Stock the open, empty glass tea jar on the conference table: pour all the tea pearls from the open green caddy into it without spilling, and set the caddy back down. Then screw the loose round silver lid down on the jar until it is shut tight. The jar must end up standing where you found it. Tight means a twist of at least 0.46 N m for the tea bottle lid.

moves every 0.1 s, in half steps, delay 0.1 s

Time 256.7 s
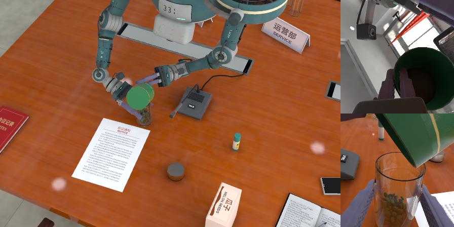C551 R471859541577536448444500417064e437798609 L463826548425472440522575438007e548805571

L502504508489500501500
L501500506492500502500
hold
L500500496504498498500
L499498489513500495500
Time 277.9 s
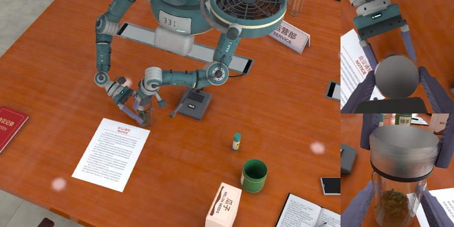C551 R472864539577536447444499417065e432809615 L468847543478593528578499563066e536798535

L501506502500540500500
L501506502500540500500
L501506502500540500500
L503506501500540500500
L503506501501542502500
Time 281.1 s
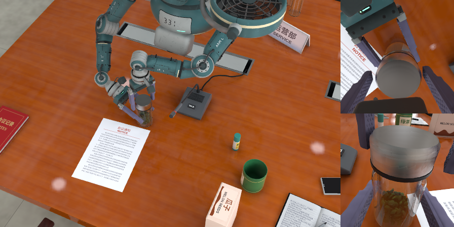C551 R473864539577536448444499417065e432809615 L468847542499600500576501565080e524793540

L500502500500398500500e497504506
L500502500500398500500
L499500498500398500500e497498499
L500500500502398499500e498494496
L502498499500398500500e499498498
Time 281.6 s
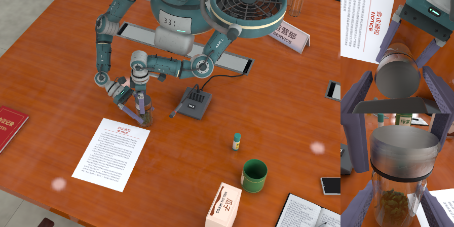C551 R473864539577536448444499417065e432809615 L468848542500600499502501600080e523795542

L501500502500398500500e500500500
L500500500500396500500e500500500
L499500498500398500500e499498498
L500500500500398500500e499500498
L500500500500398500500e501502502
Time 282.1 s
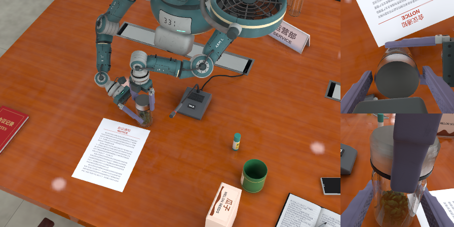C551 R473864539577536447444499417065e432809615 L468847542500600500415500552080e523794541

L500500500500398500500e500500500
L499500503500398500500e500500500
L500500500500398500500e502500499
L500500500500396500500
L500500500500398500500
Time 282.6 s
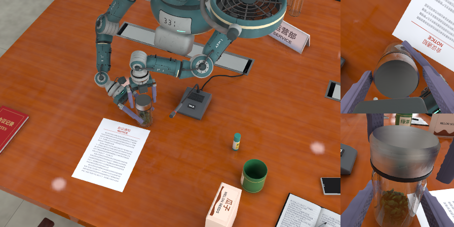C551 R473864539577536447444499417065e432809615 L468847542500600500407500462080e523794541

L501500502500414500500
L500500500500434500500
L500502500500462500500
hold
hold
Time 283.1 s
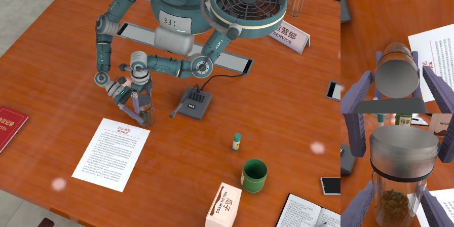C551 R473864539577536447444499417065e432809615 L468848542500600501452501412080e523797545

hold
hold
hold
L500498500
hold
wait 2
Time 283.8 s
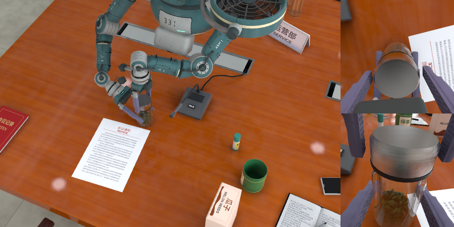C551 R473864539577536447444499417065e432809615 L468847542500600501453501412080e523797545

L500500500500500500460
L500500500500500500460
L500500500500500500460
hold
L500500500500500500460
L499500498498500501490
L499500498498510501490e501494493
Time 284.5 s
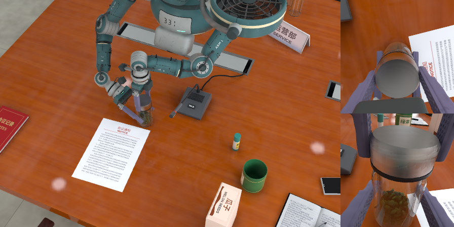C551 R472864539577536447444499417065e432809615 L468847542500600501453501412065e523797545

L499500498500532500490
L499500498500560500500
L499500498498588501500
L499500498498606501500
L499500498500610500500
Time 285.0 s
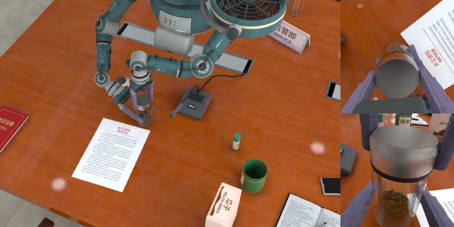C551 R472864539577536447444499417065e432809614 L468847542500600501421501438065e523795543

L499500498500610500500
L497500499498612501500e501480481
R501502502500500500500 L497500499499610503500
L499500498501612502500
L497500499500612500500
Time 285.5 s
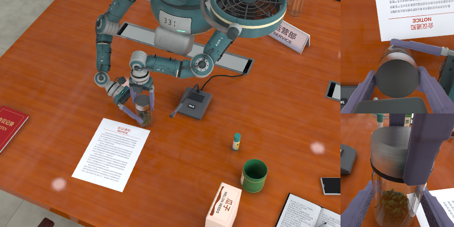C551 R472864539577536447444499417065e432809615 L469848542501600500410501543065e523791538

L497500499500612500500
L497500499501612502500
L498500501501610502500
L498500501501610502500e500480487
L498500501500612500500
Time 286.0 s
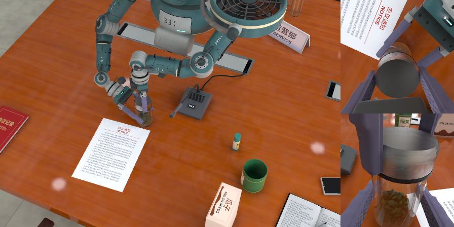C551 R472864539577535447444499417065e432809615 L468848542500600499489501599065e523787535

L498500501500612500500
L498500501500612500500
L498500501500612500500
L498502501500610500500
L498502501500610500500
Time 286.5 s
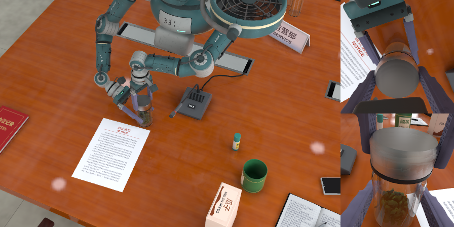C551 R472864539577535447444499417065e432809615 L468848542500600499579500562065e523783533

L498502501500612500500
L500502500500610500500
L500502500500612500500
L500502500500602500500e498486496
L500500500500584500500
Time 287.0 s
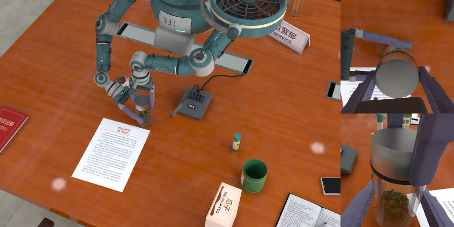C551 R472864539577535447444499417065e432809615 L468848542499600500594501466065e523780532

L500500500500564500500
L500500500499548498500
L500500500499540498500
L500500500500538500500
L500500500500538500500
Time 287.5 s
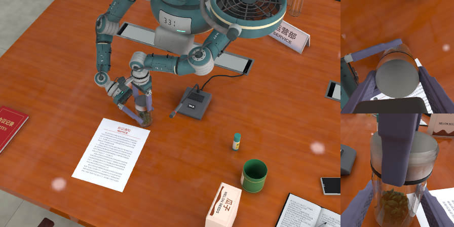C551 R472864539577535447443499418065e432809615 L468848542500600501566501425065e522778532

L499500503499536498500
L500500504500532500500
L500500504500524500500
hold
hold
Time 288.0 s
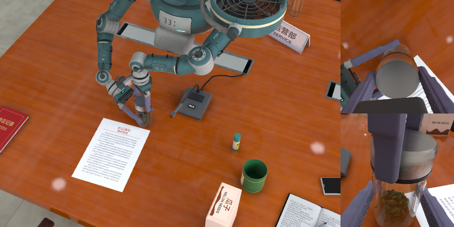C551 R472864539574535442438500421064e432809617 L468848541500600501555501417065e522778532

L499500503500518500516
hold
hold
hold
hold
hold
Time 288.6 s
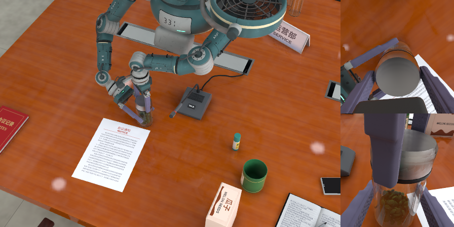C551 R473864540577535446443500418064e432809616 L468848542500600501552501414076e522778532

hold
hold
L502496499
L502490499
L500480500
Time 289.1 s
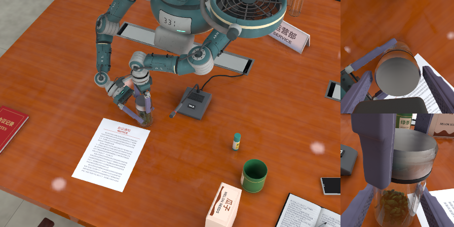C551 R473864539578535448444500417064e432809614 L468848542500600501549501413080e522778532

L500466500
L501452502
L500438500
R500498500 L502430499
R500492500 L502432499e500458491
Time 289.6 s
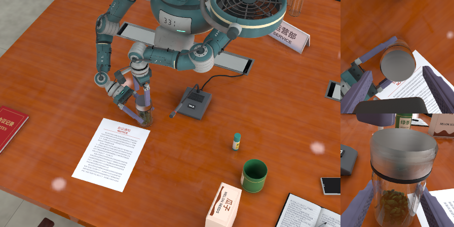C551 R473864539578535448444500417064e432809614 L468835542500600501549501413080e522772530

R502482508500498500500 L501446502
R508472519499494498500 L500464500
R517472539499488498500 L500480500
R525474564500480500500
R534482584500474500500
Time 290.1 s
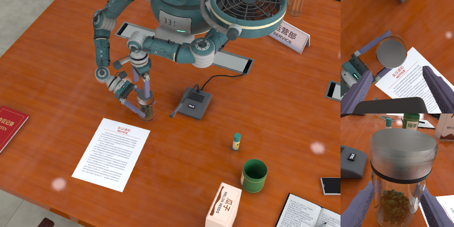C551 R475859546580536452449499414064e429807619 L468824542500600501549501413080e522765528

R539492597499472498500 L498500501
R542498602499470498500
R541498605501468497500
R539500602501468497500
R535504593499472498500
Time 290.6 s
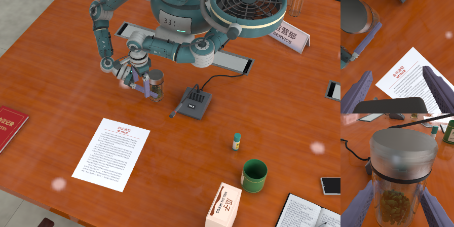C551 R485858569589536473471499404064e425802629 L468824542500600501549501413080e522765528

R528510573500478500500
R519518551500484500500
R511520528500490500500
R504520511
R501516502
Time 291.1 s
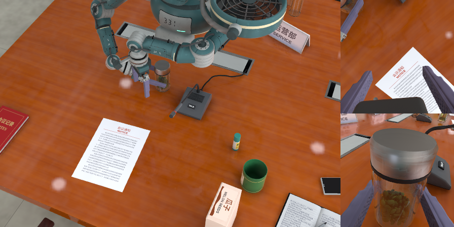C551 R491861587593535490489499401064e426802632 L468824542500600501549501413080e522765529

R500510500
hold
hold
R498502501500500500516
hold
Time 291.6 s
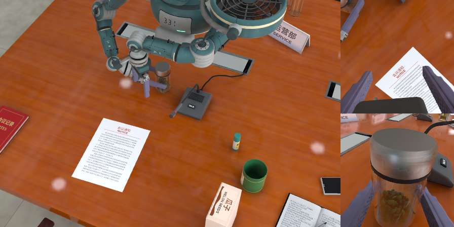C551 R492864587593535490489499401064e427803632 L468824542500600501549501413080e522765529

hold
hold
R500502500
hold
R499500498
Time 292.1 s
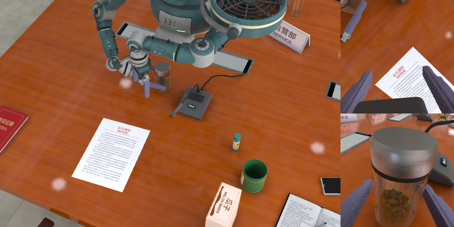C551 R491864587593535490489499401080e428804632 L468824542500600501549501413080e522765529

R491498500
R480498502
R465496503
R450492504
R439488508
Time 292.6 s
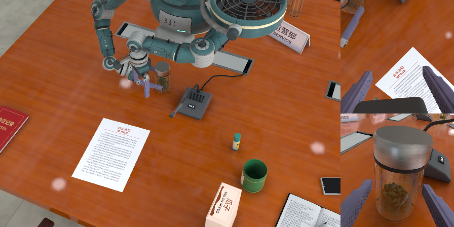C551 R486863588593535490489499401080e426802632 L468824542500600501549501413080e522765529

R434482509
R438472507
R448466505
R464468506
R480474504
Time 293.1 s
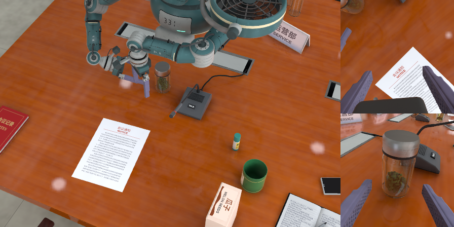C551 R470857589593535490489499401080e421796633 L468824542500600501549501413080e522765528

R490486503
hold
hold
hold
hold
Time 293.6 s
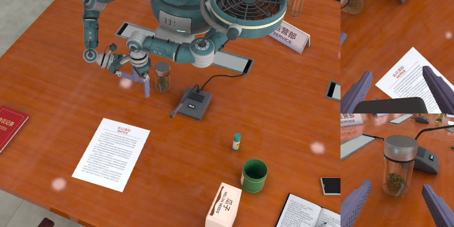C551 R468854590593535490489499401080e419793634 L468824542500600501549501413080e522765529

hold
hold
hold
hold
hold
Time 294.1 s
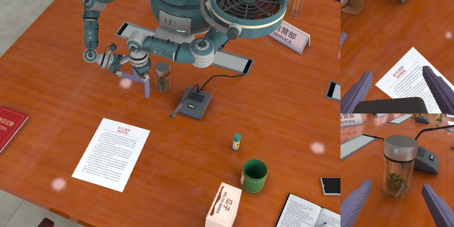C551 R468854590593535490489499401080e419793634 L468824542500600501549501413080e522765529

done
